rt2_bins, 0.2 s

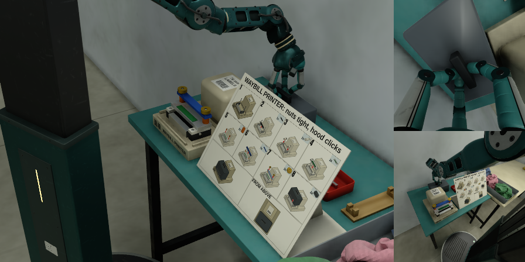R 562 -277 117, 0 0 -100, -10 99 0, 7, tips 0 -6 148, 20 12 151, -5 3 151. Base. Camera -841 -956 994, 68 49 -55, 59 -81 0

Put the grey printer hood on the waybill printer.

0 128 128 129 128 128 128 216 128 128 128 128 128 128 128 128 128 128 128 128
